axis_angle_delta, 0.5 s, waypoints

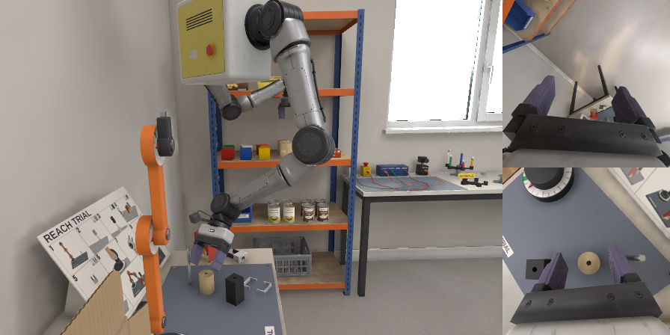R -236 -201 90, -63 -23 -74, -34 94 0, 68. L 542 187 455, 0 0 -100, 0 -100 0, 94. Base. Camera -658 -903 536, 64 74 -21, 76 -65 -2

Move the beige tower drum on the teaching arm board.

right position: 0.0 -0.1 -5.6; rotation: 0.62 0.20 0.76 0.7; gripper: 4.8
